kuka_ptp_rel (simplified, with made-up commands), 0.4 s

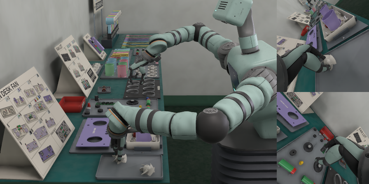R joints 85 94 -65 125 -132 74 -141, 522 -292 132, 0 0 -100, 100 0 0, 15, tips 13 20 104, 13 59 105, 5 37 62. L joints 67 72 -54 91 128 -68 -27, 563 247 27, 0 0 -100, -33 95 0, 12, tips 13 -22 105, 13 -56 105, 5 -37 62. Torso joints 151. Base. Camera 440 1458 618, 4 -96 -29, -100 -4 -1

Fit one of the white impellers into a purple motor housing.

R: GRIP(15.0)
L: GRIP(0.0)
L: SET_thumb({thumb_x -0.1, thumb_y -0.1, thumb_z -0.6})
L: SET_index({index_x 0.0, index_y 1.0, index_z 0.0})
